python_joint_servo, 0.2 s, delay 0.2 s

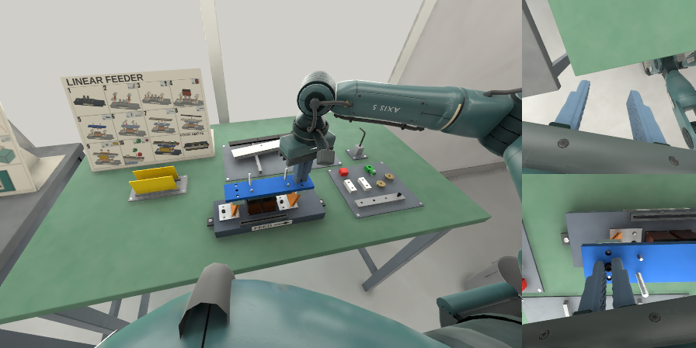R joints 91 46 -90 110 -89 91 -128, 429 -179 131, -1 0 -100, -20 98 0, 9. L joints 122 89 -101 118 100 -108 5, 329 413 233, 1 0 -100, -43 -90 -1, 45. Torso joints 378. Base. Head -11 45. Camera 109 -16 488, 69 -14 -71, -19 -98 0
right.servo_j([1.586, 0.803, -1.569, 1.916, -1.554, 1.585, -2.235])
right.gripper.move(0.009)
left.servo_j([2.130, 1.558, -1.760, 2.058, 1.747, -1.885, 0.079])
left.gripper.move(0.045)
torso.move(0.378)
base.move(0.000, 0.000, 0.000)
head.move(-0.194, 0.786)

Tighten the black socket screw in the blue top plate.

right.servo_j([1.583, 0.804, -1.573, 1.915, -1.555, 1.577, -1.659])
right.gripper.move(0.000)
left.servo_j([2.126, 1.561, -1.763, 2.061, 1.742, -1.879, 0.077])
torso.move(0.381)
